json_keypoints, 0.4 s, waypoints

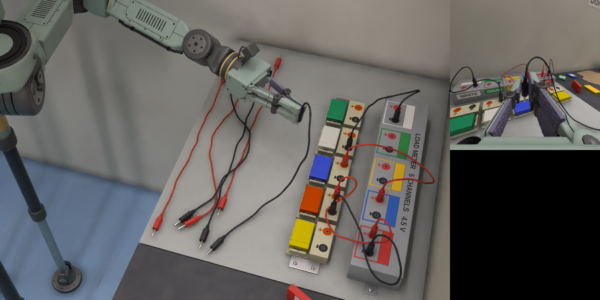R 776 5 156, 76 -65 -10, -65 -76 5, 12. Base. Camera 621 -873 1084, 1 64 -77, 100 -2 -1
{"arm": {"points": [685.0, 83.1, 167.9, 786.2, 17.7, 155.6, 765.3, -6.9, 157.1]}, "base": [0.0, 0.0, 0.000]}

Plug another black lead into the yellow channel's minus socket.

{"arm": {"points": [732.6, -7.5, 144.9, 845.2, -51.1, 138.2, 831.3, -77.2, 140.7]}, "base": [0.1, 0.0, 0.000]}
